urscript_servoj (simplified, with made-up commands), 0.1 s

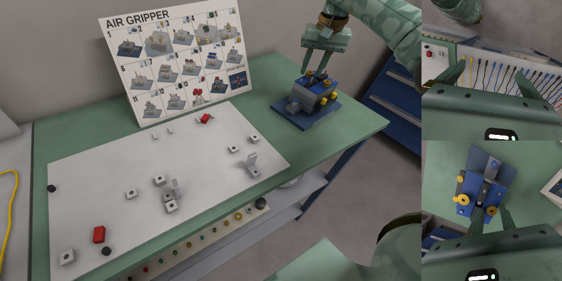R joints 89 65 -65 59 122 -124 81, 516 -580 985, 2 1 -100, 71 70 2, 34. L joints 37 146 -23 131 162 -85 32, 268 411 1123, 0 0 -100, 0 100 0, 110. Torso joints 285. Base. Head -29 49. Camera 156 -37 1317, 58 -32 -75, -48 -88 0
right: servoj([1.5504, 1.1374, -1.1379, 1.0339, 2.1318, -2.1614, 1.4083])
right: rq_move(177)
left: servoj([0.6490, 2.5460, -0.4057, 2.2862, 2.8329, -1.4920, 0.5627])
left: rq_move(0)
set_torso([0.285])
set_base([0.000, 0.000, 0.0000])
set_head([-0.4981, 0.8497])

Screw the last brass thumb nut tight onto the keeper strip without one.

right: servoj([1.5355, 1.1328, -1.1076, 1.0287, 2.1281, -2.1748, 0.9489])
set_base([0.000, 0.000, -0.0003])
